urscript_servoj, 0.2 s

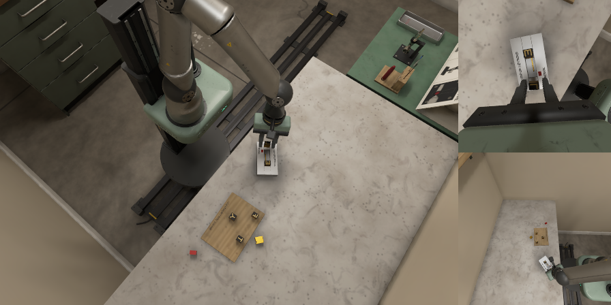R joints 104 -4 118 132 -19 43 -94, 394 37 907, 15 -25 -96, -85 -53 1, 32. Torso joints 416. Camera 518 -323 1790, -22 27 -94, 78 62 0
servoj([1.8123, -0.0686, 2.0642, 2.3096, -0.3272, 0.7434, -1.6424])
rq_move(181)
set_torso([0.416])

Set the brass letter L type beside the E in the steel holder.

servoj([1.6373, -0.1055, 2.0550, 2.3708, -0.7124, 0.7760, -1.1717])
